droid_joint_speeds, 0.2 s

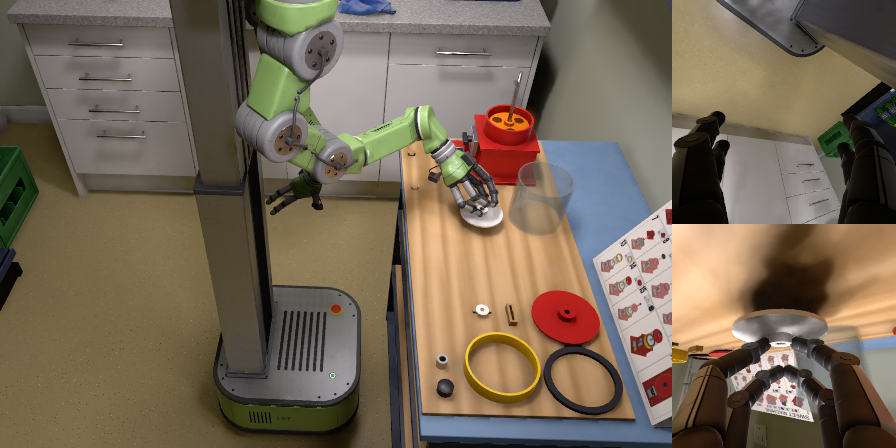R joints -43 -26 58 53 -26 -88 19, 504 -57 921, 68 -40 -62, 50 86 0, 20, tips 18 -21 147, 18 15 147, -18 5 146, -18 -6 146. L joints -3 -42 39 30 147 66 -152, -2 257 612, -44 24 -87, -80 -55 25, 126, tips 18 74 147, 18 -74 147, -18 -74 147, -18 74 147. Torso joints 825. Base. Camera 176 -1187 1939, -2 71 -70, 100 4 1

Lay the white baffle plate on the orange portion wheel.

[0.00, 0.00, 0.01, 0.01, 0.01, -0.02, -0.01, 0.96, 0.000, 0.000, 0.000, 0.000, 0.000, 0.000, 0.000, 0.000, 0.000, 0.000, 0.000, 0.000, 0.00, 0.00, 0.00, 0.00, 0.00, 0.00, 0.00, 0.00, 0.000, 0.000, 0.000, 0.000, 0.000, 0.000, 0.000, 0.000, 0.000, 0.000, 0.000, 0.000, 0.000, 0.000, 0.000, 0.00]
